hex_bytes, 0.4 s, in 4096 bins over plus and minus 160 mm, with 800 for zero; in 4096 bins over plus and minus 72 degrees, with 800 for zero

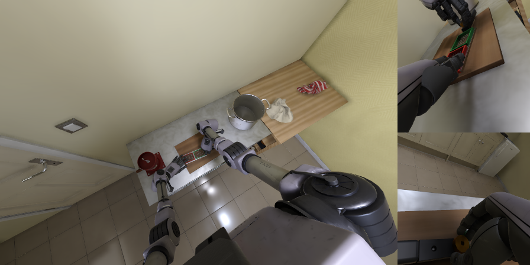R 72 957 243, 0 100 0, -22 0 -98, 27, tips 15 26 124, 22 68 125, 5 68 125, -11 40 66, -27 38 60. L -152 1014 101, 8 99 13, -58 15 -80, 29, tips 55 -104 74, 30 -143 97, 5 -153 102, -20 -144 97, -44 -120 89. Base. Head -32 69. Camera 1006, 0 93 36, 100 0 0

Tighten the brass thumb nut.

80080F809800800800F2480F8837EA7FC7A780180079A7E98007FF7F38008007F1800800800800800800DA9800800800800800800800800800800800800800800800800800800800800
